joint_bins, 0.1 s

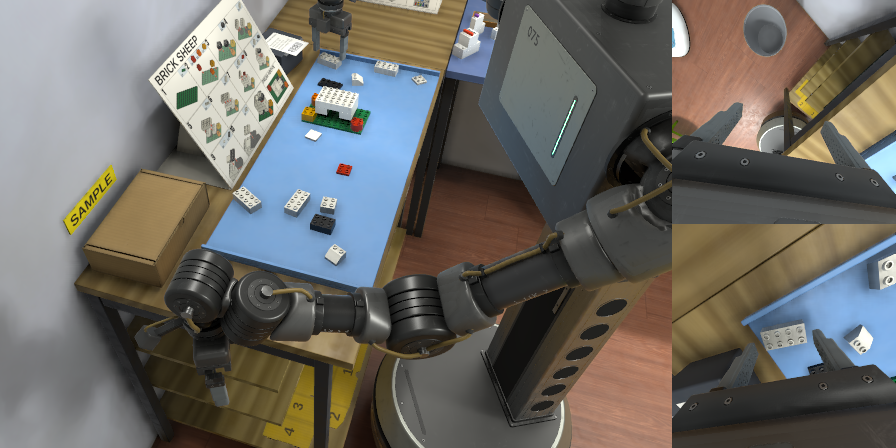R joints 77 79 -123 49 -50 26 23, 290 -805 52, 0 0 -100, -74 67 0, 77. L joints 42 -9 1 69 -18 -113 22, 638 162 112, 0 0 -100, 0 -100 0, 110. Torso joints 805. Base. Camera 562 614 927, -14 -65 -75, -98 18 3

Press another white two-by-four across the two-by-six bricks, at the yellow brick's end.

122 126 129 126 134 130 131 179 128 128 128 128 128 128 128 255 128 128 128 128
